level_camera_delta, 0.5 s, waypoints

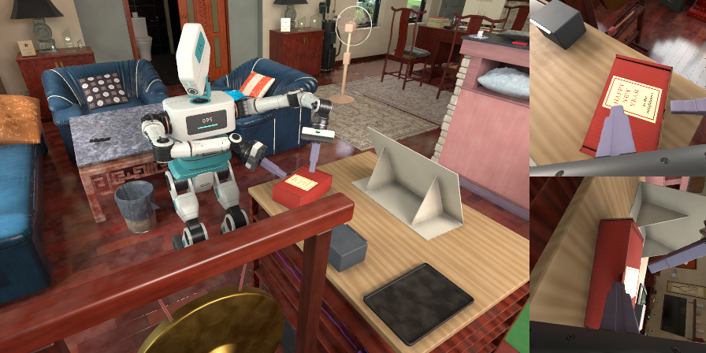R 78 748 1211, 81 39 -44, 30 -92 -26, 0. L 195 703 1181, -16 86 -49, -96 -2 28, 0. Base. Camera 1680, 0 53 85, 100 0 0

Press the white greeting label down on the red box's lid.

R506515497499507503500 L489523442505499497501 B500500500
